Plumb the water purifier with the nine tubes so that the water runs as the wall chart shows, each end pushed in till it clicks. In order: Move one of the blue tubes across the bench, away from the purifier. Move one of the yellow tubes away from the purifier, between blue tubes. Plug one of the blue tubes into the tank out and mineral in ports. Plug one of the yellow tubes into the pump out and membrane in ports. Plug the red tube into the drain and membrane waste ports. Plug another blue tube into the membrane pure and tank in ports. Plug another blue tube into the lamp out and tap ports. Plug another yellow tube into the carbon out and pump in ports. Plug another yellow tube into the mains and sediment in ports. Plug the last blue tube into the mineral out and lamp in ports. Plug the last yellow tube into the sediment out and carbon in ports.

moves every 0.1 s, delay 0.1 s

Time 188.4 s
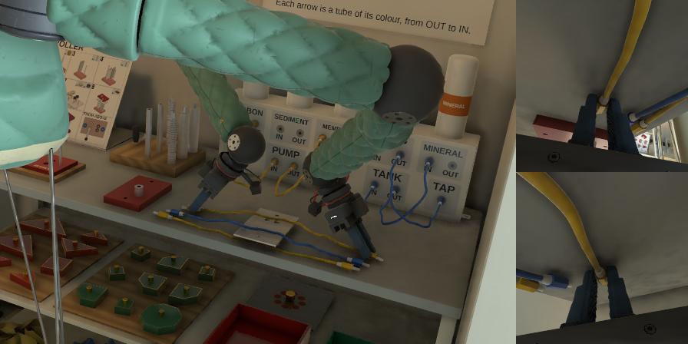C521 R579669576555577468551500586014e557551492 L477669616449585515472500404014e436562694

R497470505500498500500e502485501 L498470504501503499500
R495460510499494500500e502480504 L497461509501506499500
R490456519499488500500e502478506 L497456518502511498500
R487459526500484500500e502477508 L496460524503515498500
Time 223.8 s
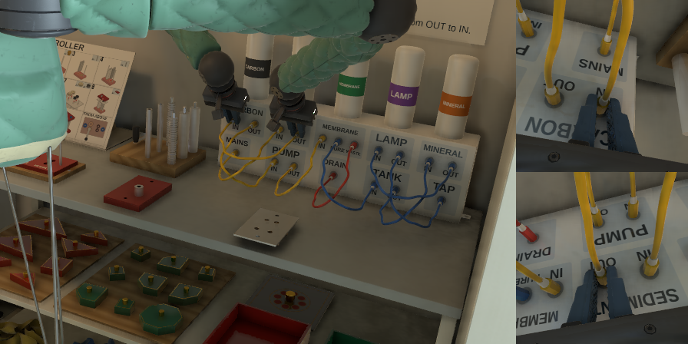C521 R540633669524578558407500537013e552529529 L497634687524577559407500538013e398522717

hold
R499498499500500500500 L499498499500500500500
hold
hold
hold
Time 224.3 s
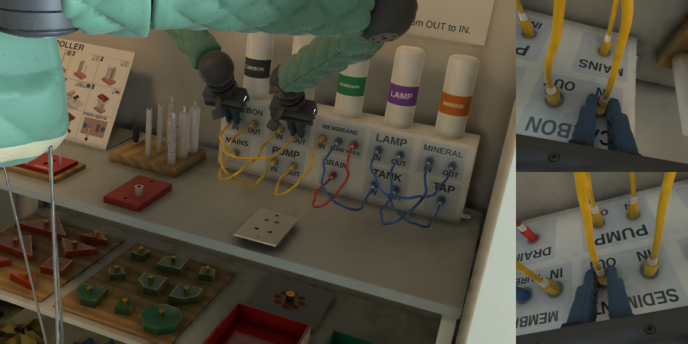C521 R540633669524578558407501537013e552528529 L497634687524578558407500538013e398522717

R499497497 L499497498
hold
R499497497500500500500
hold
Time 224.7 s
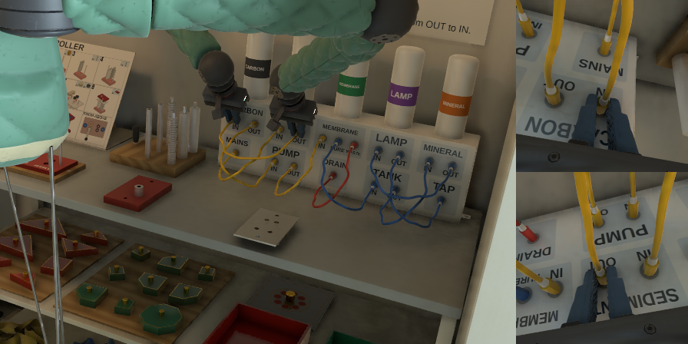C521 R540633669524578558407501537013e552529529 L497634687524578558407500538013e398522717

hold
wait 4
R499497497500500500511 L499497498500500500510
hold
hold
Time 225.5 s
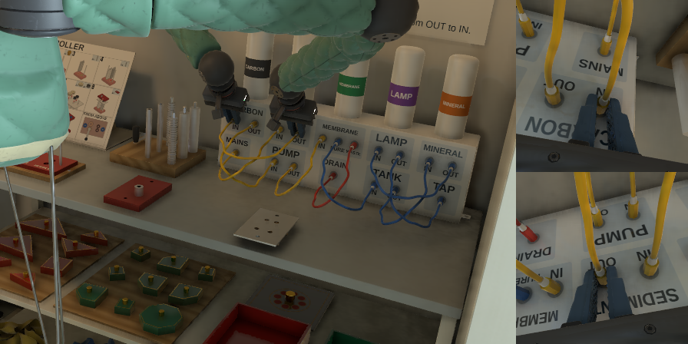C521 R540633669524578558407501537013e552528529 L497634687524578558407501538013e398521717

hold
R500498498501500500500 L499498498501500500500
R499496498502500500500 L498495498
R497489492 L497488492501499500500
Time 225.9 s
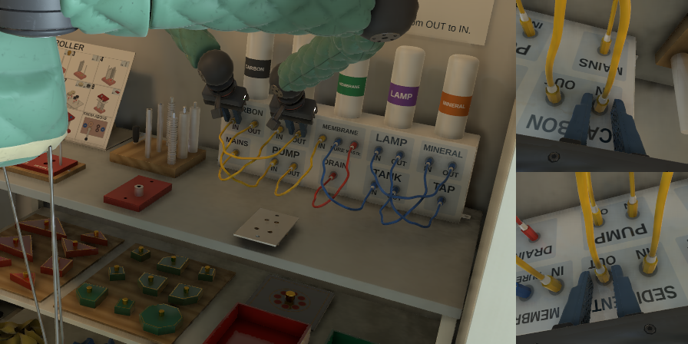C521 R540632669524578558407500537024e552528528 L496633686524577558408500538023e398521717

R496479482 L496478481
R502474471e506485480 L500474470
R514477463e508483470 L508476462
R523484459e508487466 L516482460
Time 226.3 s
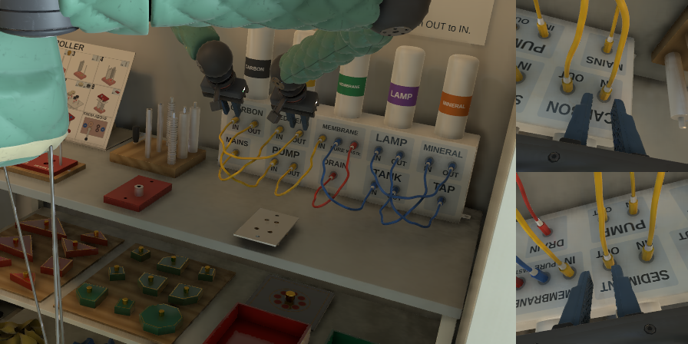C521 R540624660524577559407500537024e555524520 L496625678524577559407500537023e399518716

R531487457e507487464 L520487461
R533490457500500500500e506488462 L520489464
R533490459e504489465 L519490465
R531489459e503488464 L518489465
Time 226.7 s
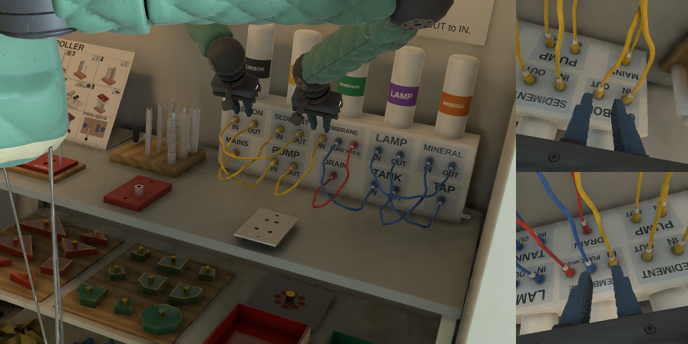C521 R553620642524577559407500537024e558518502 L504620661524577559407500537023e413517711

R531489458e501486466 L518489464
R531490459e500487467 L517489465
R533490458e499493465 L519489464
R531489460e499502463 L518489466
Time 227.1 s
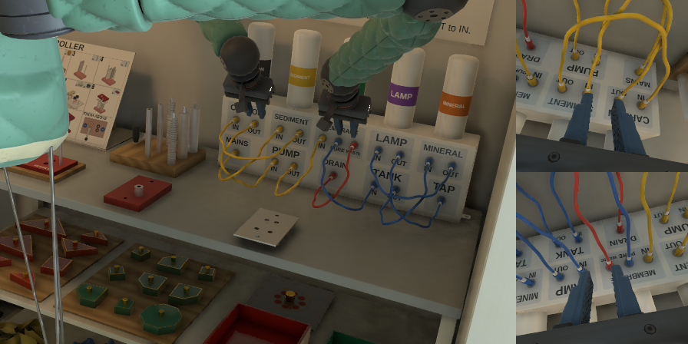C521 R567615625524577560407500537024e558512483 L512615646524577559407500537023e428516703

R527492464e498503469 L516492470
R522492472e498504476 L513492476
R514494482500500500500e499507484 L507495484
R505496491e501509496 L503496493
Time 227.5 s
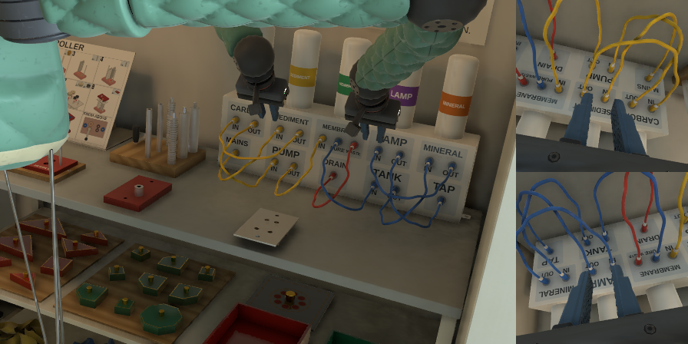C521 R578612610524577560407500537024e557512465 L519612634524577559407500537023e439516695

R500498497e501504502 L500498498
hold
hold
hold
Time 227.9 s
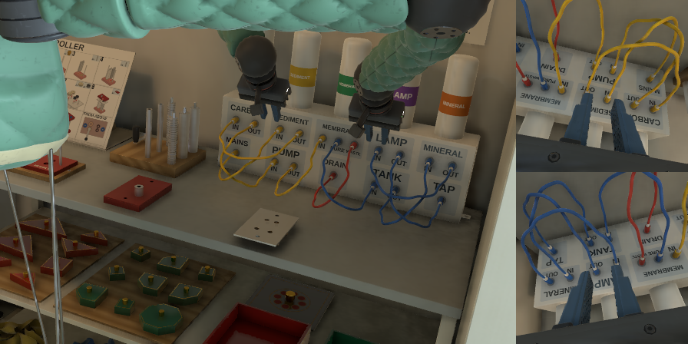C521 R579612608524577560407500537024e556514462 L519612633524577559407500537023e441516694

hold
hold
L498499499
hold
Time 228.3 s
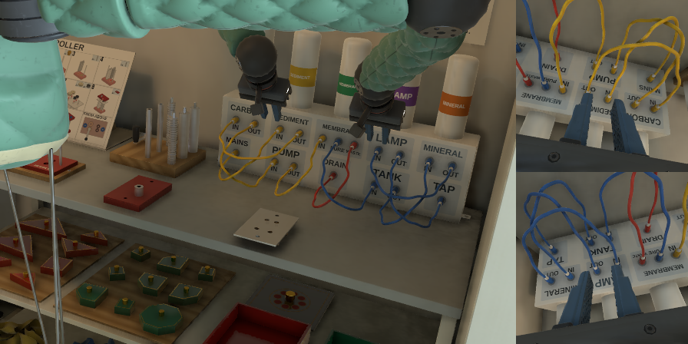C521 R579612608524577560407500537024e556514461 L520612632524577559407500537023e441516694

hold
R497499500
hold
hold
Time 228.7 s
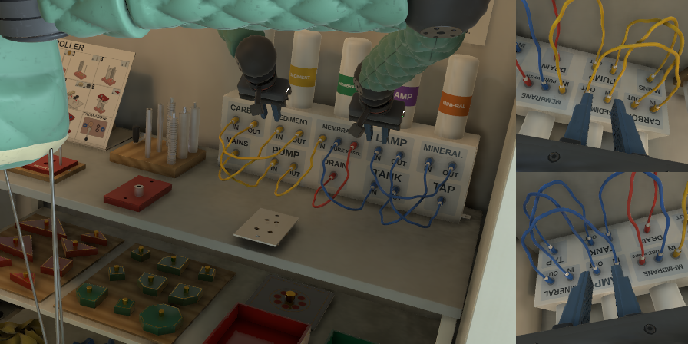C521 R579612608524577560407500537024e556514462 L519612632524577559407500537023e441516694

hold
hold
hold
hold
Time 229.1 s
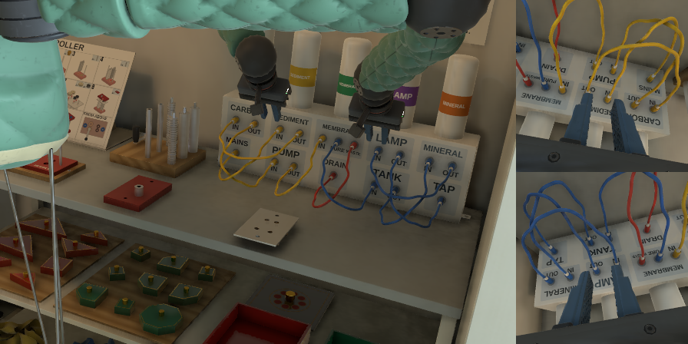C521 R579612608524577560407500537024e556514461 L519612632524577559407500537023e441516694

hold
hold
hold
hold
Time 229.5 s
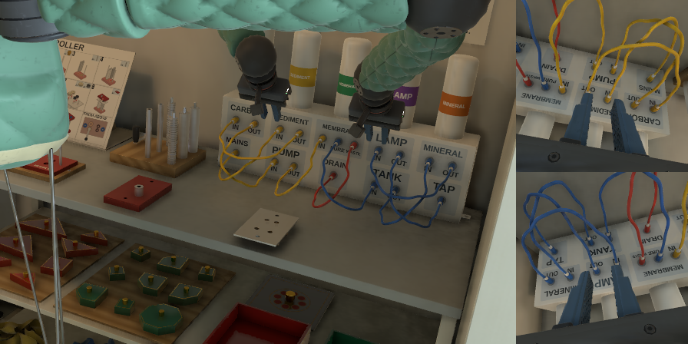C521 R579612608524577560407500537024e556514461 L519612632524577559407500537023e441516694

done
